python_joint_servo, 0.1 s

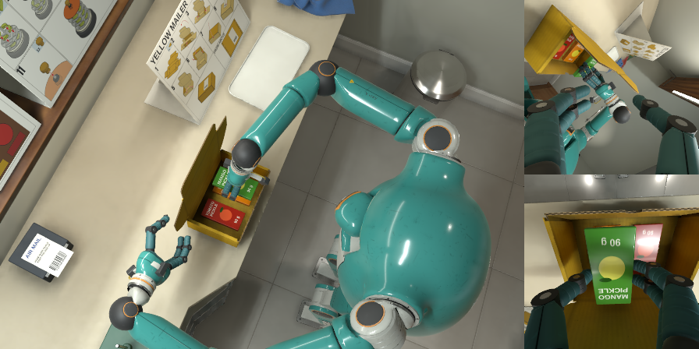R joints 90 36 -70 93 81 -89 -15, 476 -25 927, 8 1 -100, -1 100 1, 53, tips 0 -35 145, 12 36 146, -12 35 146. L joints 60 53 -20 66 128 -88 153, 549 202 1076, -2 -94 -33, 70 -25 67, 60, tips 0 39 145, 12 -38 146, -12 -38 146. Torso joints 473. Base. Camera 337 452 2390, 5 -34 -94, -92 -37 9
right.servo_j([1.572, 0.624, -1.215, 1.624, 1.412, -1.562, -0.270])
right.gripper.move(0.053)
right.move_thumb(0.000, -0.035, 0.145)
right.move_index(0.012, 0.036, 0.146)
right.move_middle(-0.012, 0.035, 0.146)
left.servo_j([1.050, 0.932, -0.351, 1.155, 2.233, -1.536, 2.676])
left.gripper.move(0.060)
left.move_thumb(0.000, 0.039, 0.145)
left.move_index(0.012, -0.038, 0.146)
left.move_middle(-0.012, -0.038, 0.146)
torso.move(0.473)
base.move(0.000, 0.000, 0.000)

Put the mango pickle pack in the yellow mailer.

right.servo_j([1.558, 0.535, -1.241, 1.550, 1.366, -1.528, -0.259])
right.gripper.move(0.038)
right.move_thumb(0.000, -0.022, 0.143)
right.move_index(0.012, 0.025, 0.145)
right.move_middle(-0.012, 0.024, 0.144)
left.servo_j([1.050, 0.932, -0.351, 1.157, 2.233, -1.535, 2.677])
